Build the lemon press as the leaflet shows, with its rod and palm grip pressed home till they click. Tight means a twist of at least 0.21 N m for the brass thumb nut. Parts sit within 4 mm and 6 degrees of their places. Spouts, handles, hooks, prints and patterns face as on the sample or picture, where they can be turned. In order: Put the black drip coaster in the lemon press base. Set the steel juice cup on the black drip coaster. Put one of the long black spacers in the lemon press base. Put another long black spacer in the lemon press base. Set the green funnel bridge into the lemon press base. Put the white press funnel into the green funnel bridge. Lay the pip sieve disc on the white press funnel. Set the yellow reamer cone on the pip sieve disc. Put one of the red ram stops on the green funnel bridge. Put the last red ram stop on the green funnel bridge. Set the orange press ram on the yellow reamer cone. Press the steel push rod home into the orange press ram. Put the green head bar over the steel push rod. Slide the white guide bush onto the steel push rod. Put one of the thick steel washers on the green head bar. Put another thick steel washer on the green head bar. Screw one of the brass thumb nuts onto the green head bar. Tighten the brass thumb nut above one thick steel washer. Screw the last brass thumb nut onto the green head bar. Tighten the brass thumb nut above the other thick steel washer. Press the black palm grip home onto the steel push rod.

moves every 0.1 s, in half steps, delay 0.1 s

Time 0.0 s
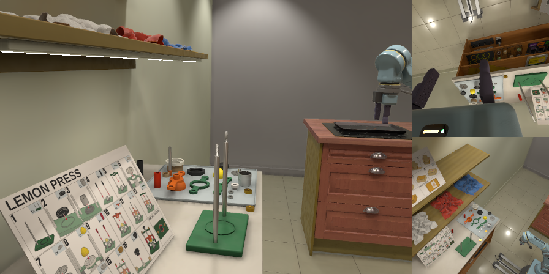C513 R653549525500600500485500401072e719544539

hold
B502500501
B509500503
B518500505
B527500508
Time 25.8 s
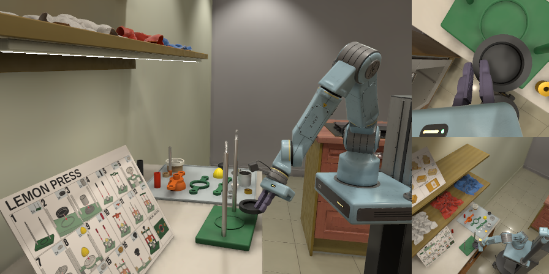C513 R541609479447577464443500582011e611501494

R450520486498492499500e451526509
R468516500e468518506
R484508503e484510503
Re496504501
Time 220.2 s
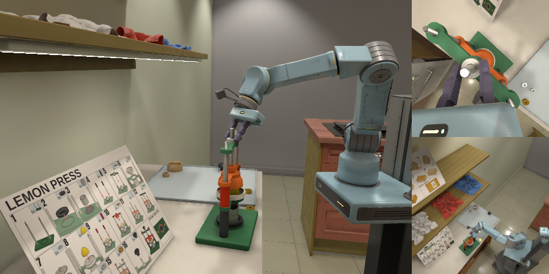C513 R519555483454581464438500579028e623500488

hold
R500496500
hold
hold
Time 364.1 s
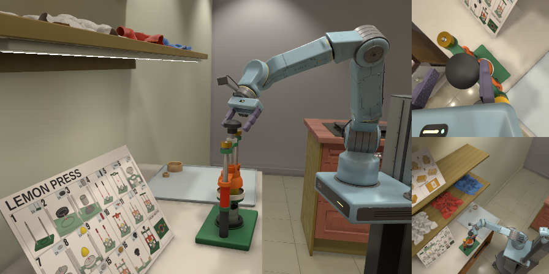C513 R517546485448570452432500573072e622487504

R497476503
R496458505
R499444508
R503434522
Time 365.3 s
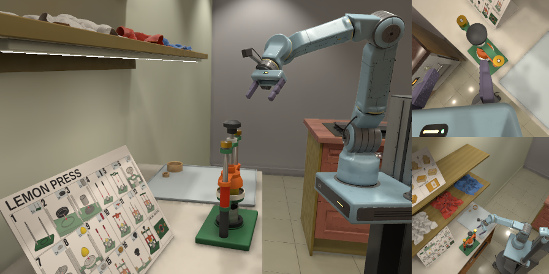C513 R536526497448570451432500573072e643473523

hold
R500500500
hold
hold
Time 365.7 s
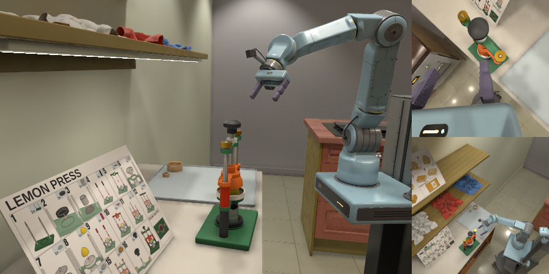C513 R538526497448570451432500573072e644472525

hold
hold
hold
hold
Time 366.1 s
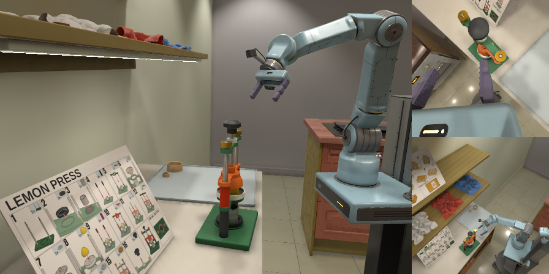C513 R538526497448570451432500573072e644472525

hold
hold
hold
hold
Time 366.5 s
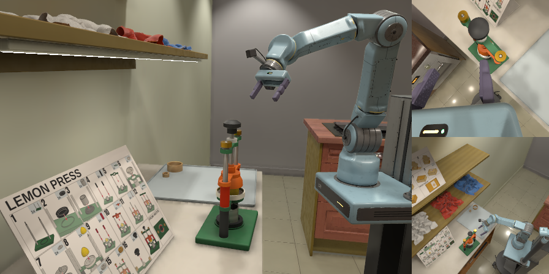C513 R538526497448570451432500573072e644472525

done
